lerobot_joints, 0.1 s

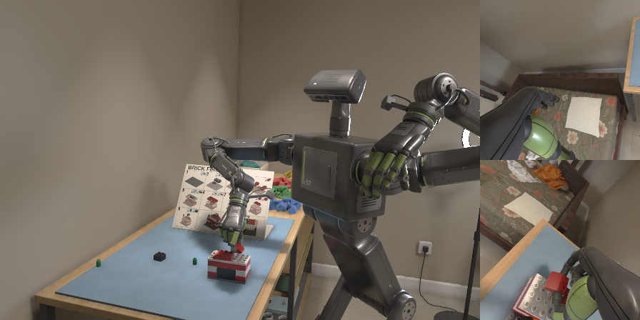R joints 86 51 -109 138 40 -54 58, 342 -87 915, 0 0 -100, 71 70 0, 16, tips 18 25 107, 17 67 108, 7 45 63, -10 43 56, -22 42 51. L joints 60 118 -21 123 115 -80 21, 276 403 1228, 0 0 -100, -100 0 0, 96, tips 15 12 123, 21 -106 124, 4 -106 125, -13 -107 122, -28 -104 102. Torso joints 444. Base. Camera 909 902 1410, -49 -85 -18, -87 50 3
{"right_j1.pos": 86.3, "right_j2.pos": 51.3, "right_j3.pos": -109.1, "right_j4.pos": 137.7, "right_j5.pos": 40.3, "right_j6.pos": -53.5, "right_j7.pos": 58.0, "right_grip.pos": 17, "right_thumb_x.pos": 17.5, "right_thumb_y.pos": 25.0, "right_thumb_z.pos": 106.8, "right_index_x.pos": 17.2, "right_index_y.pos": 67.1, "right_index_z.pos": 108.0, "right_middle_x.pos": 6.5, "right_middle_y.pos": 44.8, "right_middle_z.pos": 63.2, "right_ring_x.pos": -9.9, "right_ring_y.pos": 43.2, "right_ring_z.pos": 55.6, "right_little_x.pos": -21.9, "right_little_y.pos": 42.3, "right_little_z.pos": 50.6, "left_j1.pos": 60.2, "left_j2.pos": 118.3, "left_j3.pos": -20.7, "left_j4.pos": 123.4, "left_j5.pos": 114.6, "left_j6.pos": -80.1, "left_j7.pos": 20.5, "left_grip.pos": 100, "left_thumb_x.pos": 15.0, "left_thumb_y.pos": 12.0, "left_thumb_z.pos": 123.1, "left_index_x.pos": 21.1, "left_index_y.pos": -105.7, "left_index_z.pos": 124.2, "left_middle_x.pos": 4.0, "left_middle_y.pos": -106.2, "left_middle_z.pos": 125.3, "left_ring_x.pos": -12.6, "left_ring_y.pos": -106.9, "left_ring_z.pos": 121.5, "left_little_x.pos": -28.2, "left_little_y.pos": -104.4, "left_little_z.pos": 102.2, "t1.pos": 443.7, "forward.pos": 0.0, "left.pos": 0.0, "turn_left.pos": 0.0}

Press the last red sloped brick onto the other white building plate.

{"right_j1.pos": 86.5, "right_j2.pos": 51.2, "right_j3.pos": -109.1, "right_j4.pos": 137.6, "right_j5.pos": 40.5, "right_j6.pos": -53.5, "right_j7.pos": 58.1, "right_grip.pos": 1, "right_thumb_x.pos": 17.8, "right_thumb_y.pos": 30.7, "right_thumb_z.pos": 104.6, "right_index_x.pos": 18.3, "right_index_y.pos": 60.1, "right_index_z.pos": 105.4, "right_middle_x.pos": 6.5, "right_middle_y.pos": 44.8, "right_middle_z.pos": 63.2, "right_ring_x.pos": -10.0, "right_ring_y.pos": 43.5, "right_ring_z.pos": 55.5, "right_little_x.pos": -21.6, "right_little_y.pos": 42.3, "right_little_z.pos": 50.6, "left_j1.pos": 60.2, "left_j2.pos": 118.4, "left_j3.pos": -20.7, "left_j4.pos": 123.4, "left_j5.pos": 114.6, "left_j6.pos": -80.1, "left_j7.pos": 20.5, "left_grip.pos": 100, "left_thumb_x.pos": 15.0, "left_thumb_y.pos": 12.0, "left_thumb_z.pos": 123.1, "left_index_x.pos": 21.1, "left_index_y.pos": -105.7, "left_index_z.pos": 124.2, "left_middle_x.pos": 4.0, "left_middle_y.pos": -106.2, "left_middle_z.pos": 125.3, "left_ring_x.pos": -12.6, "left_ring_y.pos": -106.9, "left_ring_z.pos": 121.5, "left_little_x.pos": -28.2, "left_little_y.pos": -104.4, "left_little_z.pos": 102.2, "t1.pos": 443.6, "forward.pos": 0.0, "left.pos": -0.1, "turn_left.pos": 0.0}
